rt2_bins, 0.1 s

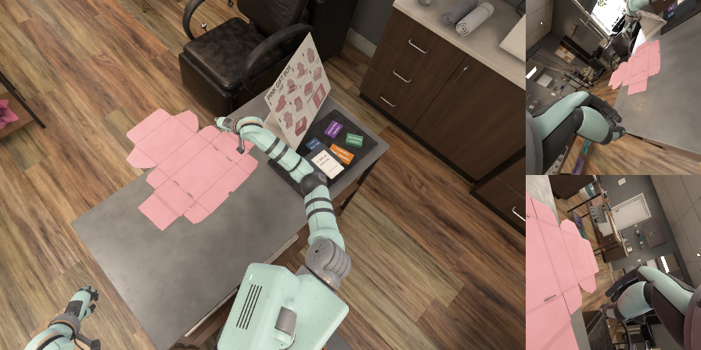R 678 -407 175, 37 -26 -89, 90 36 26, 13, tips 13 26 105, 18 52 106, 3 52 105. L 455 277 277, 11 -4 -99, -72 69 -11, 7, tips 13 -31 104, 18 -50 105, 3 -51 105. Base. Camera 78 81 1252, 29 -36 -89, -73 -68 4

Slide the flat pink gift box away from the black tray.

0 115 130 117 123 130 141 235 128 131 126 128 125 127 128 127 127 132 111 120 129 129 124 255 127 139 131 129 122 131 128 126 130 128 128 128
